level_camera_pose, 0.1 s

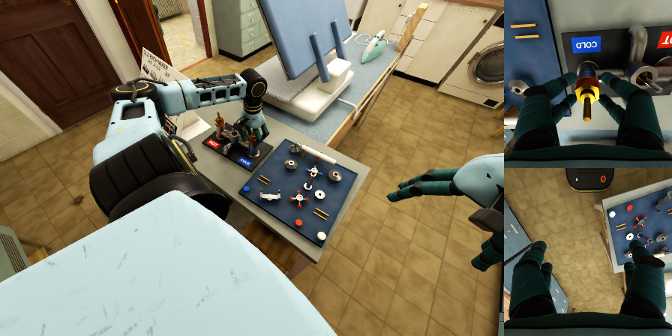R 301 301 120, 0 100 0, -59 0 81, 112, tips 19 -66 131, 19 66 131, -19 66 131, -19 -66 131. L 2 534 533, 1 100 -1, -77 1 64, 33, tips 20 25 131, 19 -24 131, -19 -25 131, -19 24 131. Base. Head 54 53. Camera 634, 0 80 59, 100 0 0
R575575280500600500441500581112t500500500i500500500m500500500r500500500 L501634383501600499423501564033t500500500i500500500m500500500r500500500 B500500500 E500500

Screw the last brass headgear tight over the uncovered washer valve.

L501634383500600499423501564032t499500500i500499500
